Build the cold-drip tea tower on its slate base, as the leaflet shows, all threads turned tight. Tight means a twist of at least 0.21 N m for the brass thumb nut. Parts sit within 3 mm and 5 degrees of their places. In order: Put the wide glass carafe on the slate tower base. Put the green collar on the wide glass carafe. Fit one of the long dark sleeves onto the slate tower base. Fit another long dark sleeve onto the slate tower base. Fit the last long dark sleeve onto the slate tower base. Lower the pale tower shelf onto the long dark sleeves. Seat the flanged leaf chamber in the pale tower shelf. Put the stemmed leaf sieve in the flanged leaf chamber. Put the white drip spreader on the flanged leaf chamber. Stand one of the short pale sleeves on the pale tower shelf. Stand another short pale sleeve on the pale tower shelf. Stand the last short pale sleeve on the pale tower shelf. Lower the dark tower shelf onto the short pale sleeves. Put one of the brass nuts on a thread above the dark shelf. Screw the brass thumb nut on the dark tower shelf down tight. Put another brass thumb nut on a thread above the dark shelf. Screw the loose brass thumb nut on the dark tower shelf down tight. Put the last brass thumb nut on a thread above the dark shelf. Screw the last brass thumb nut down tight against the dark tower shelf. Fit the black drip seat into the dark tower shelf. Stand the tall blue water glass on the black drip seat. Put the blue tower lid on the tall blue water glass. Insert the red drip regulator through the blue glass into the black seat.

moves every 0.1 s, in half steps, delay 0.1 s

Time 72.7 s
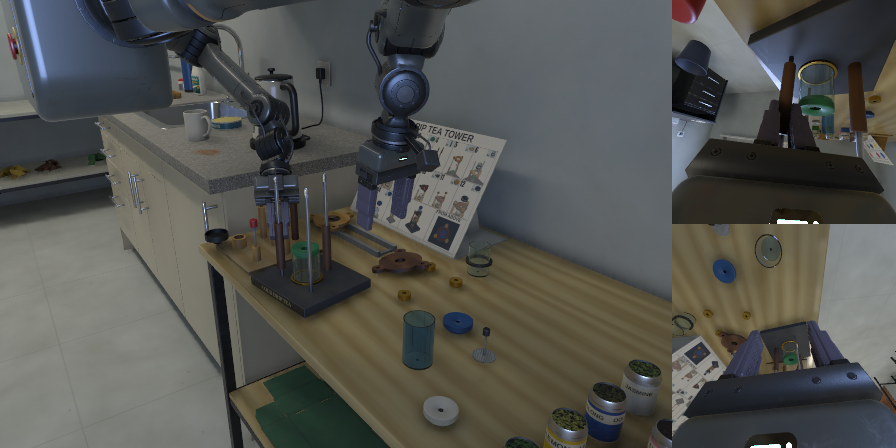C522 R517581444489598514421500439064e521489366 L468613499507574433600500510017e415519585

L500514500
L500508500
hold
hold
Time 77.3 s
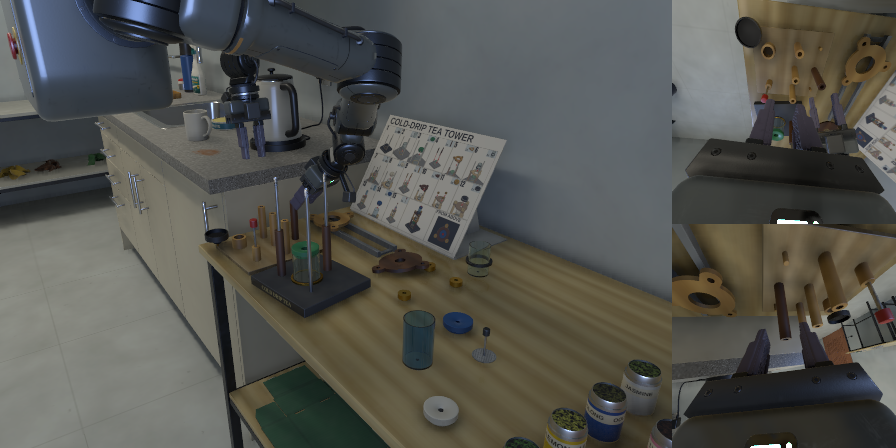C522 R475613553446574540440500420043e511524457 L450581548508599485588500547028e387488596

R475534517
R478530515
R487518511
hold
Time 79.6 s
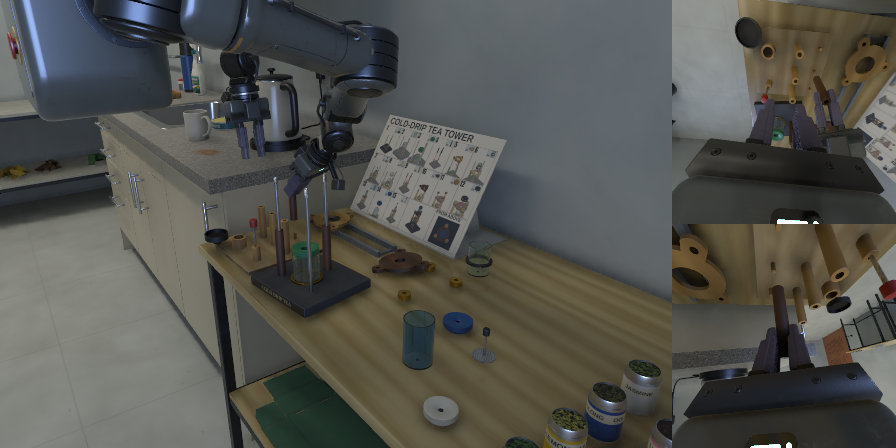C522 R471604554447575540440500420017e512519457 L450581548508599485588500547028e387488596

R512446429501496502500e551468435
R513444421501494502500
R513444416
R513444416498494501500
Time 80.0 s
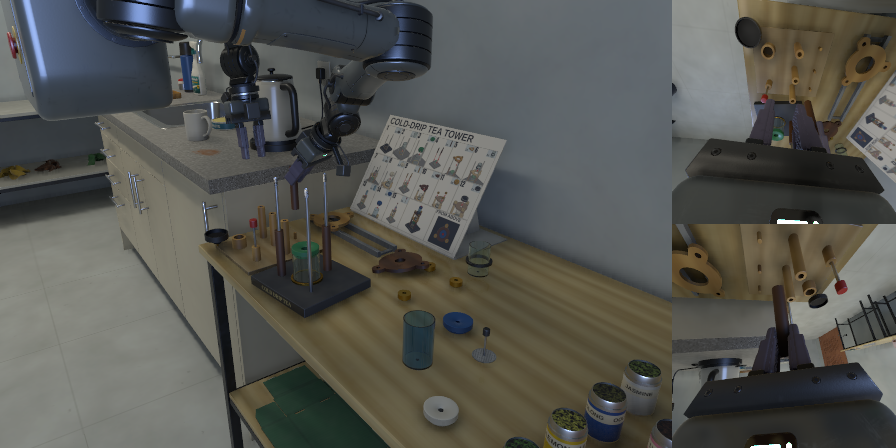C522 R473592540446575539442500419017e523512443 L450581548508598485588500547028e387488596

R514444418
R514444418501494502500
R514444415501494502500e522460416
R514444415498494501500
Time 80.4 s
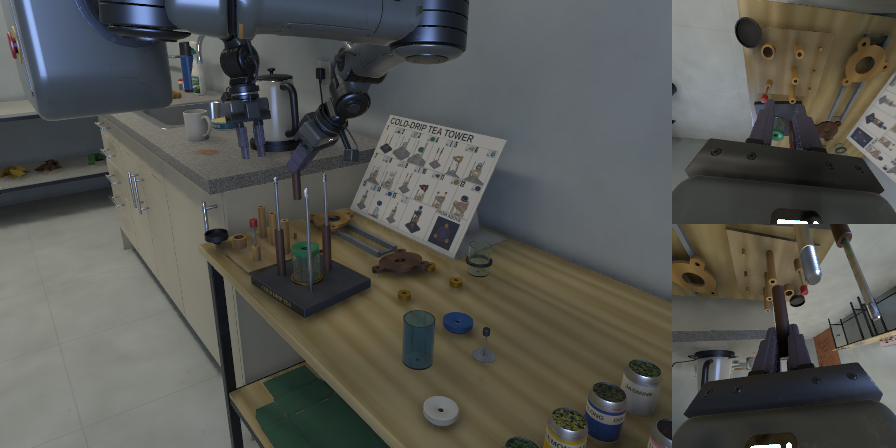C522 R477578519444574537445501416017e532502420 L450581548508598485588500547028e387488596

R515444417
R514444418500496500500
R514444418501494502500
R514444418499494503500
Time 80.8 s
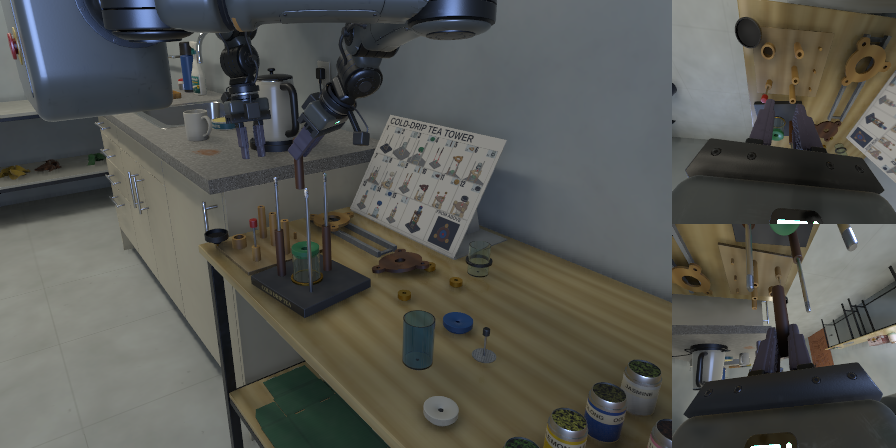C522 R480565501444575535447501415017e533495401 L450581548508598485588500547028e387488596

R514446420500494500500e485464418
R513454425500494500500
R511482444
R506508466
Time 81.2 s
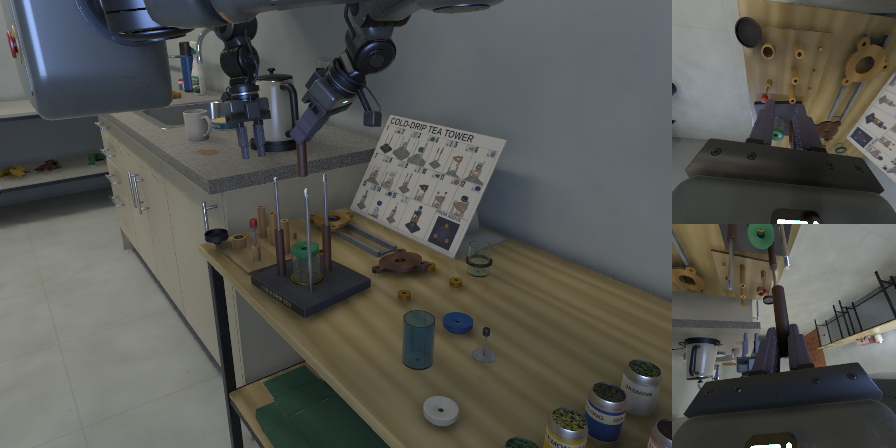C522 R483555484442574534450501413017e529490384 L450581548508598485588500547028e387487596

R503516488
R501512497
R500510500
R500508500
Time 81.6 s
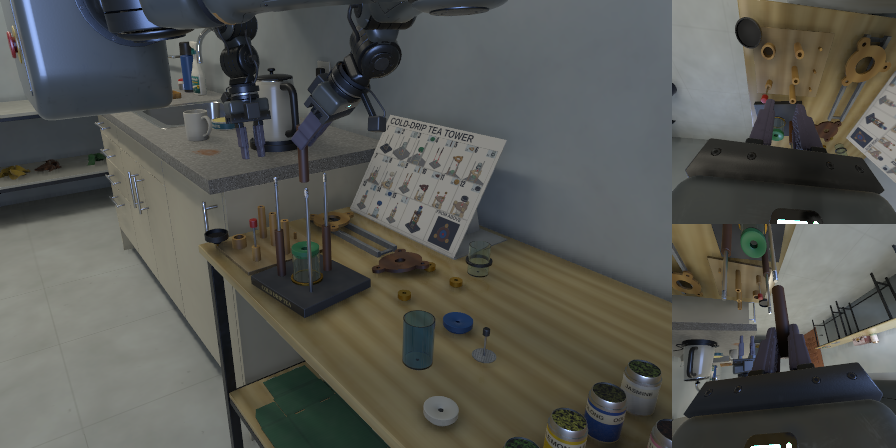C522 R483557481442574533451500413017e529491383 L450581548508599485588500547028e387487596

hold
R503502501
hold
R500500500
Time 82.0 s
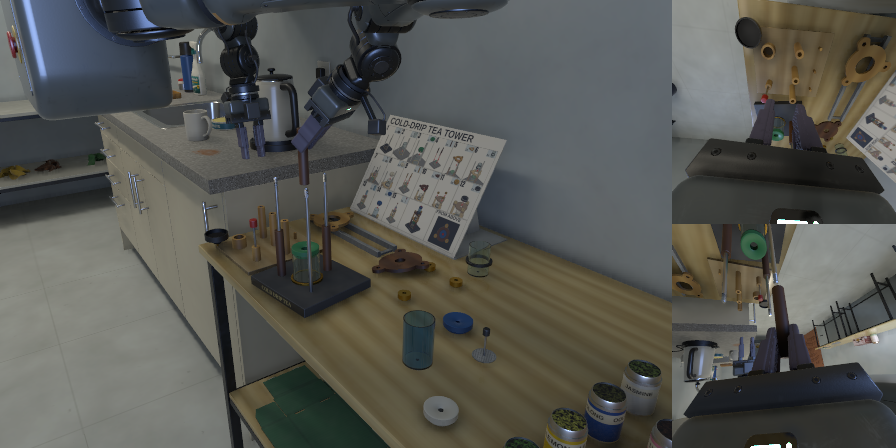C522 R483558481442574533451500413017e529491383 L450581548508599485588500547028e387487596

hold
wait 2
R500502500
R503506501497500499500
R503510501
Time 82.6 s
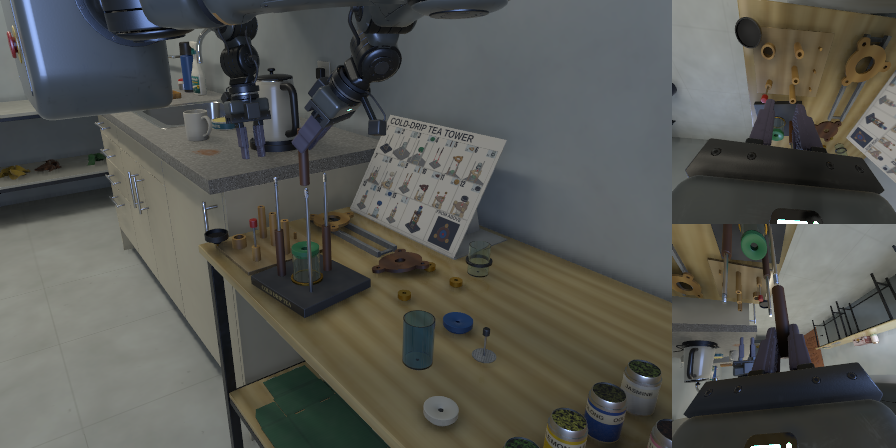C522 R484559481442575533451500413017e529492384 L450581548508599485588500547028e387487596

R500510500
R499510498
R500510500
R500510500
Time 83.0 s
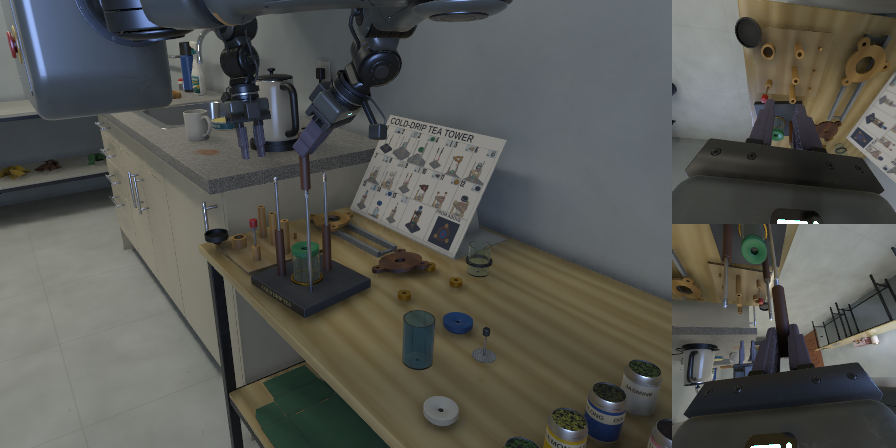C522 R484561481442575532451499413017e529492384 L450581548508599485588500547028e387487596

R500510500
R500510500
R500508500
R500508500
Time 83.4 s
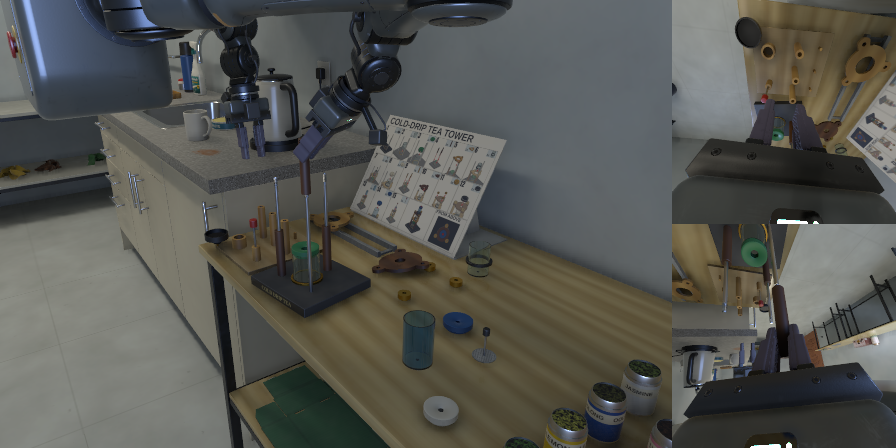C522 R484563481442575532451499413017e530493384 L450581548508599485588500547028e387487596

R500510500
R500510500
R500510500
R500510500
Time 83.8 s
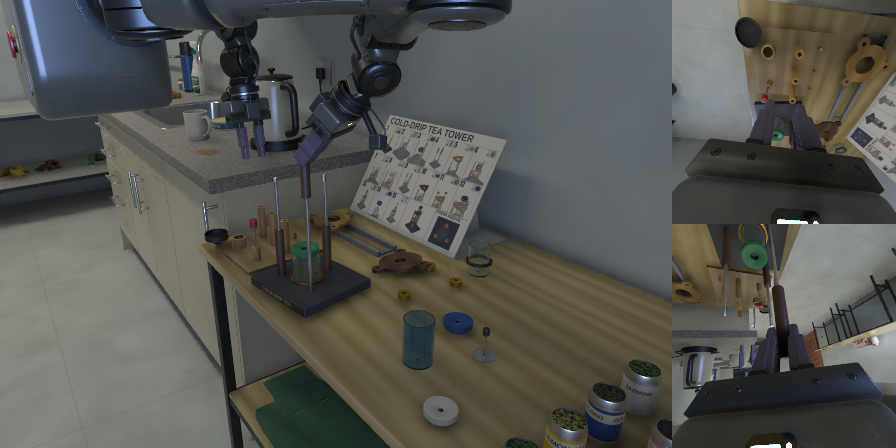C522 R484565481442575532451500413017e530494385 L450581548508599485588500547028e387487596

R500500500
hold
hold
hold
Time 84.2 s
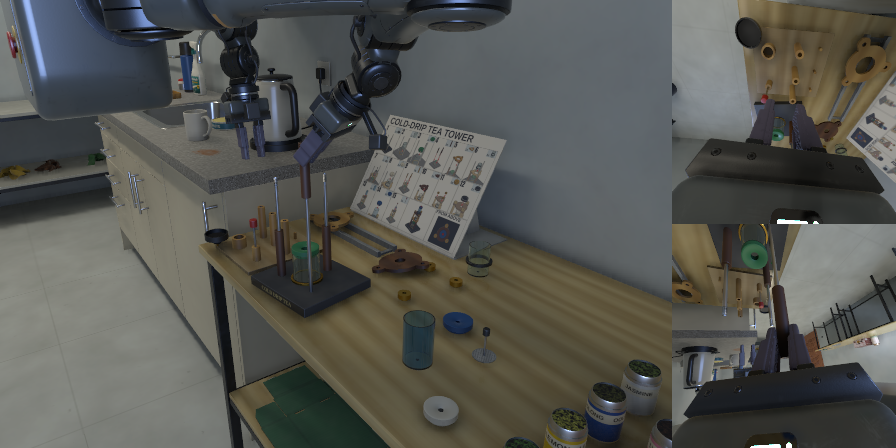C522 R484565481442575532451500413017e530494385 L450581548508599485588500547028e387488596

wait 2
R500500500500496500500
R501502502500488500500
R501504502500480500500
R499506503500476500500
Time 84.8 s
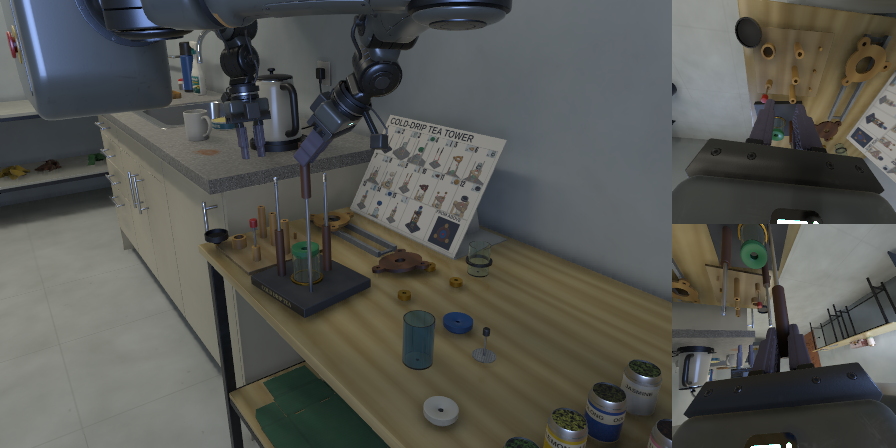C522 R484565481440575528456499410017e531494388 L450581548508599485588500547028e387487596

R496504502500474500500
R497502499500472500500
R497502499500478500500
R496504497500500500500
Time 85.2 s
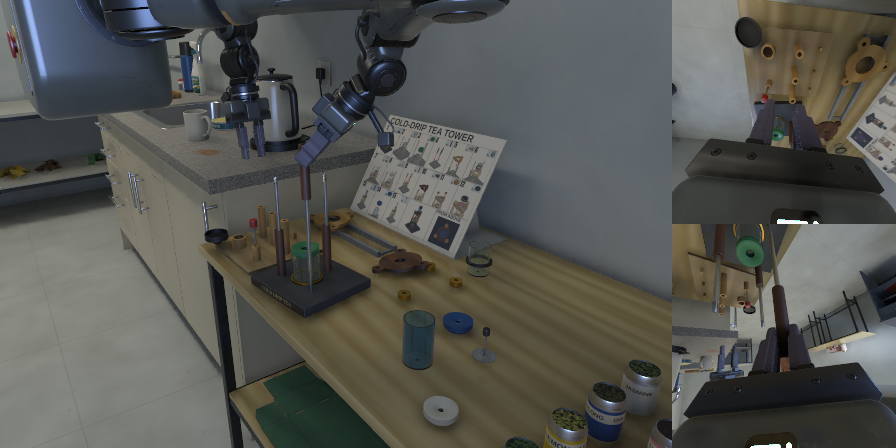C522 R483566481436575516475499403017e532492397 L450581548508599485588500547028e387487596

R498504496502520499500
R500504496500528500500
R503504496501528502500
R504504498498528501500
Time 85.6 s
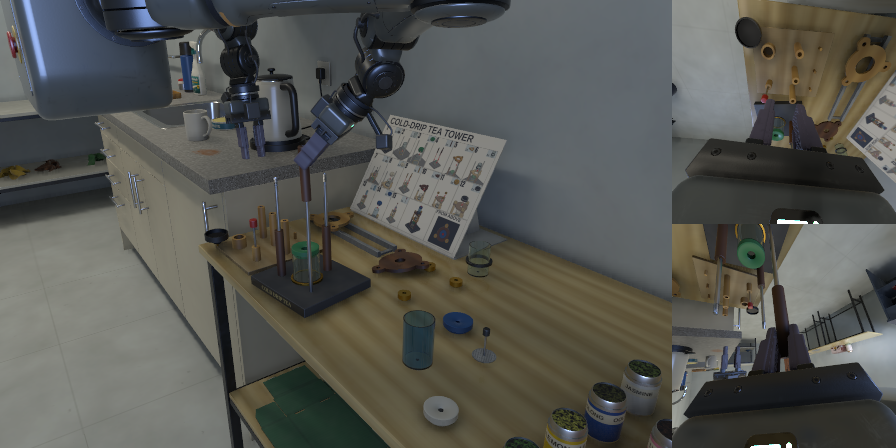C522 R483566481439575525462501407017e530495388 L450581548508599485588500547028e387487596

R504504500498526501500
R504504503498522501500
R502504504497514499500
R499502503499498498500
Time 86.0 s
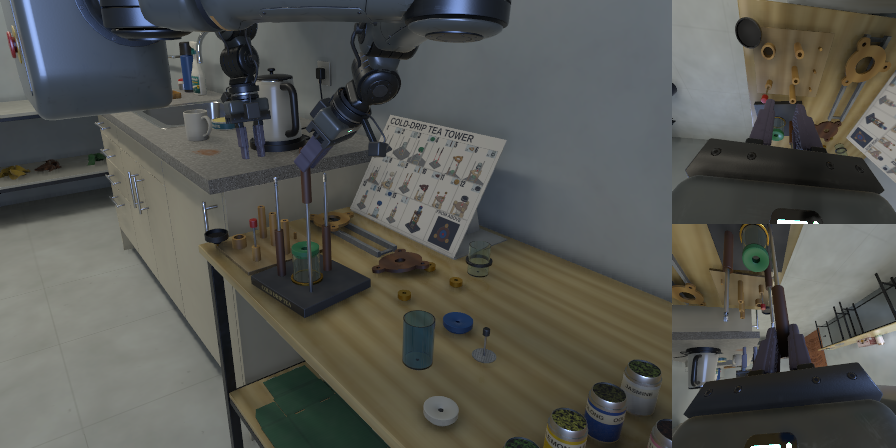C522 R484567481443574535447500415017e529497383 L450581548508599485588500547028e387487596

R497502499500486500500
hold
R500500500500496500500
hold
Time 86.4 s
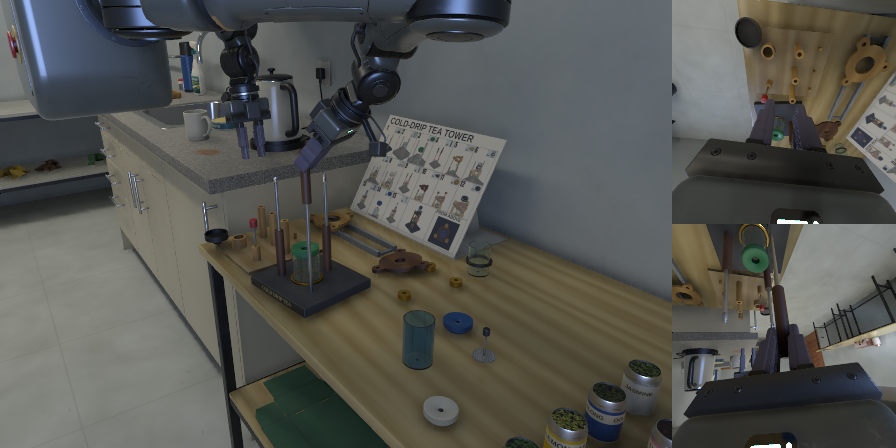C522 R484568481442575532451500413017e530497385 L450581548508599485588500547028e387487596

hold
R500524500
R500548500
R498562501
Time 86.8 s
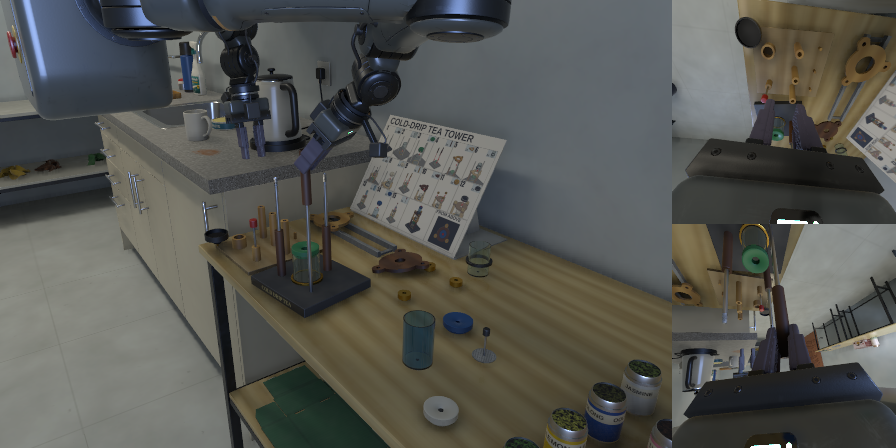C522 R484570481442575532451500413017e530498386 L450581548508599485588500547028e387487596

R500566500
R500566500
R500566500e501524515
R500568500
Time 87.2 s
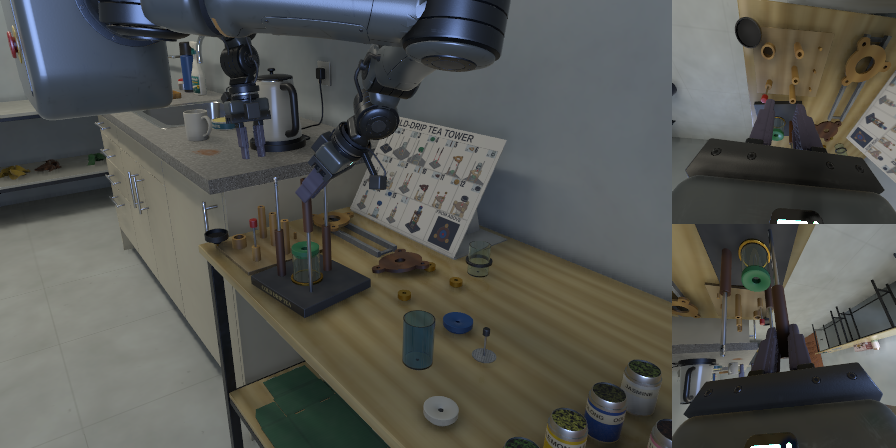C522 R484584481442575532451499413017e530505388 L450581548508599485588500547028e387487596

R500568500
R500566500
R500566500
R500566500
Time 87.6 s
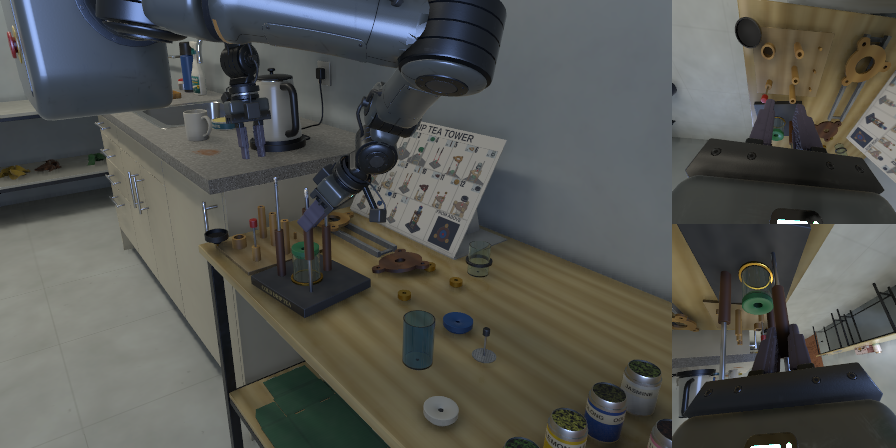C522 R484599481442575532451499413017e530511392 L450581548508599485588500547028e387487596

R500564500
R500550500
R500534500e498510510
R500522500
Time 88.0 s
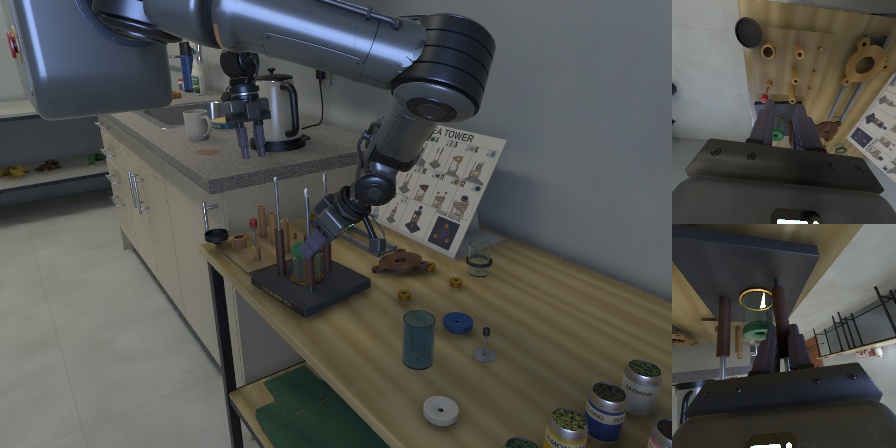C522 R484612481442575532451499413017e529518396 L450581548508599485588500547028e387487596

R500516500
hold
hold
hold
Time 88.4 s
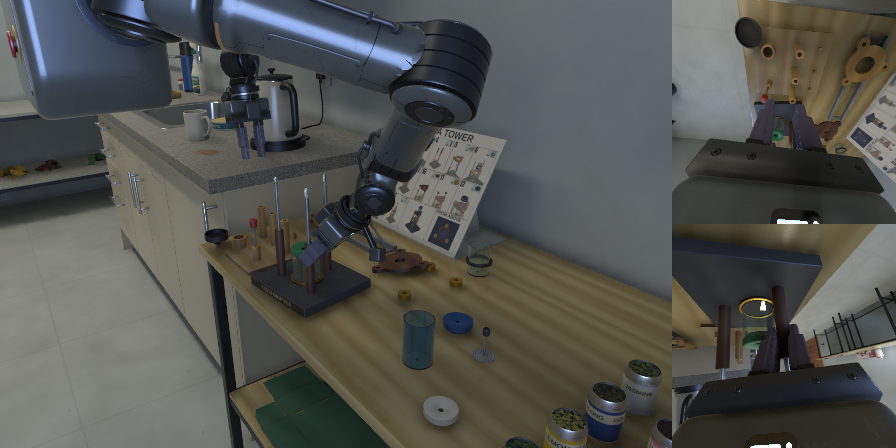C522 R484616481442575532451500413017e528519397 L450581548508599485588500547028e387487596

R500502500500500500511
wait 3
R498500501
hold
R507488497 L507508505500502500516
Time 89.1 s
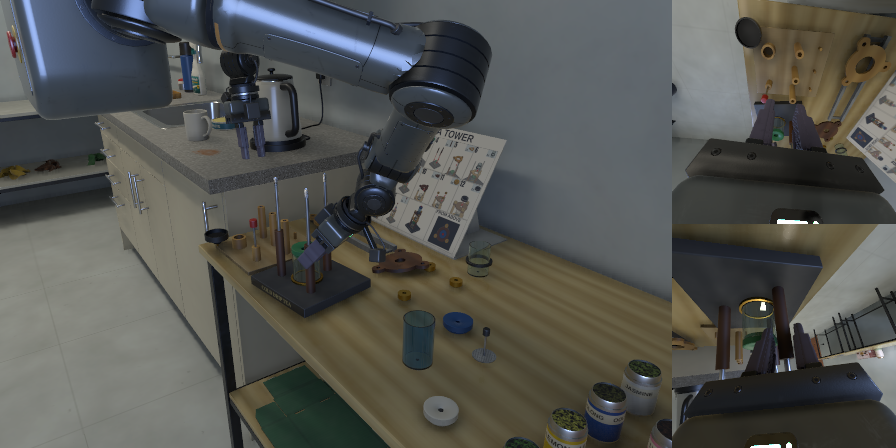C522 R484616481442575532451500413028e528519397 L450581548508599485588500547028e387487596

R523472487 L519522515503504501500
R538456477 L533538526505506502500
R546444471 L546552535505508502500
R547442464495506494500 L551562542505508502500
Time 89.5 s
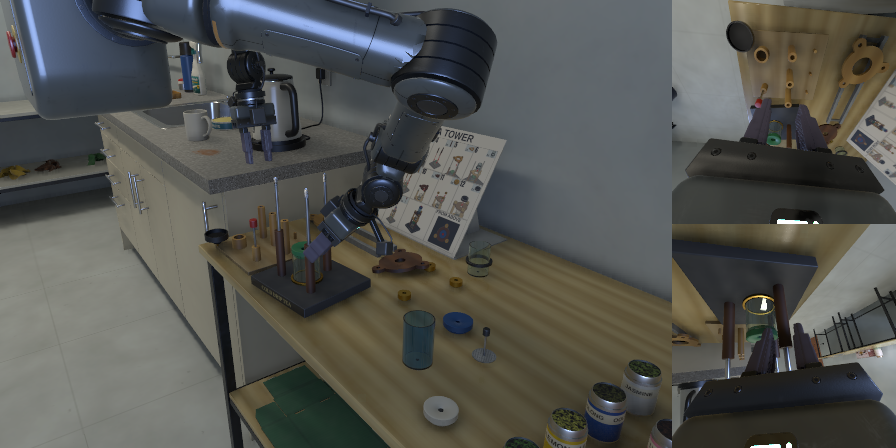C522 R489609477442575532451500413028e529513390 L456587552507599487590500544044e394490595

R547448455486514485500 L553564545508508503500
R545454447481520480500 L551564546508510503500e562520486
R545458442480522476500 L553564545508510503500e564518480
R545458441480520476500 L553564545508510503500
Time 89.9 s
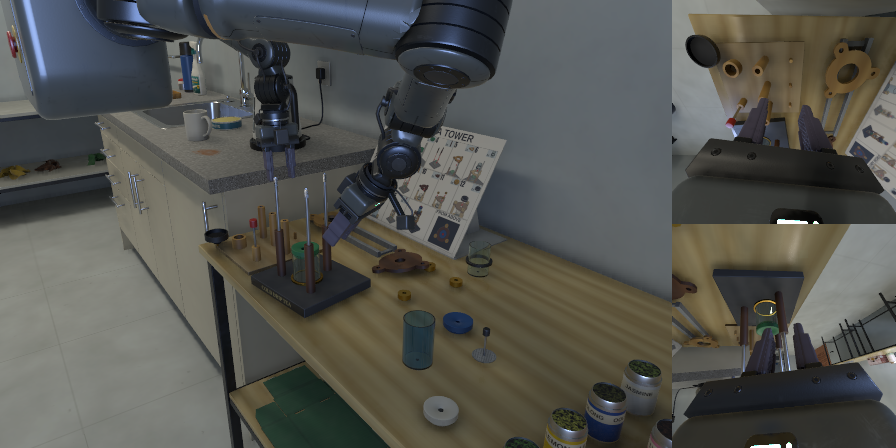C522 R500597467455584530441498419028e527503378 L467602562503600491593500537044e408495592

R545456441480520476500 L555564545507510501500
R545456441480522476500e485464460 L553564545507508501500
R545456441481522478500e485464465 L550562544508508503500
R542460444481520480500 L548554539507508501500
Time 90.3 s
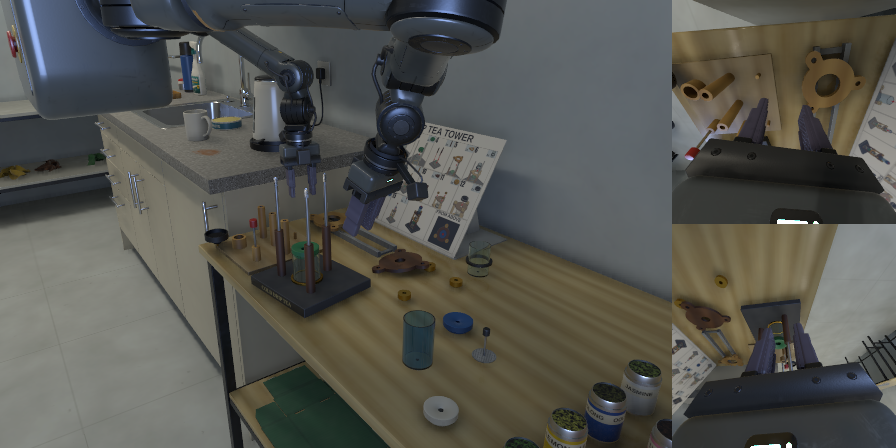C522 R510588454476595522428498431028e523495368 L479616572501600496595500531044e422503585

R537464453482516482500 L540544532506508499500
R522476467487512486500 L521530521504504500500
R510490484 L509510509503502501500
R503498496
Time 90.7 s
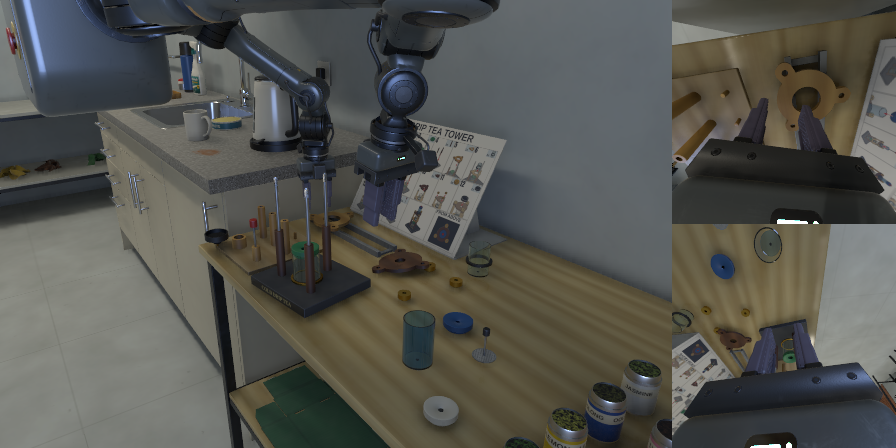C522 R516581445489598514421500439028e521492365 L486624578500600500596500526044e428507581

hold
R499500503
hold
hold
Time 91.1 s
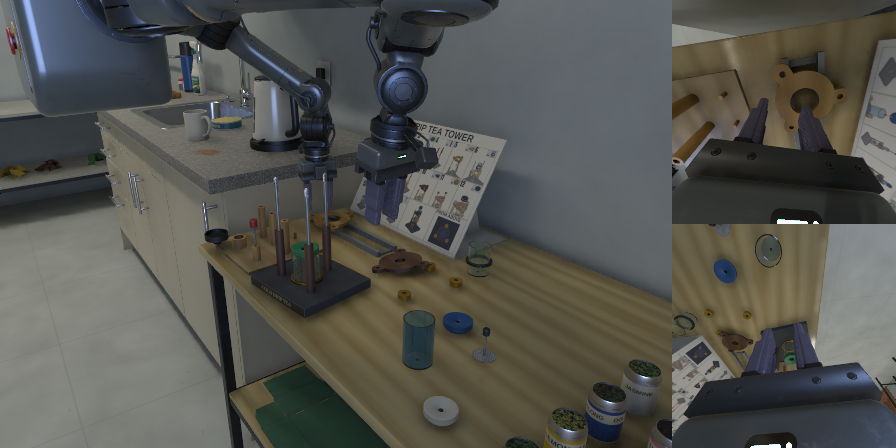C522 R516581445490599514421500439028e521492365 L486624578500600500597500526044e429508580

hold
L501516502
L499530503
L497538499
